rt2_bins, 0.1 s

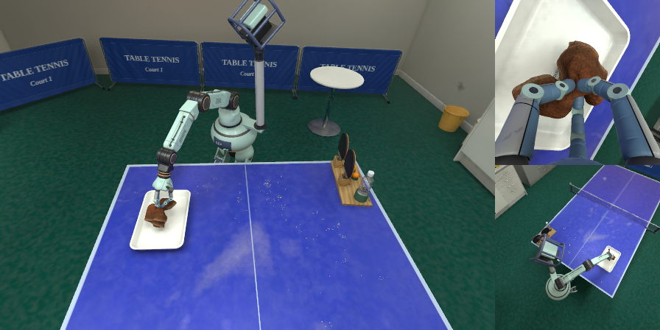R 743 105 128, 46 6 -89, 55 -80 23, 6, tips 0 -12 145, 9 2 143, -10 6 143. Base. Camera 1330 912 1178, -67 -37 -65, -50 86 3

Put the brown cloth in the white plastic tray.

0 128 128 118 128 128 128 229 128 128 128 128 128 128 128 128 128 128 128 128
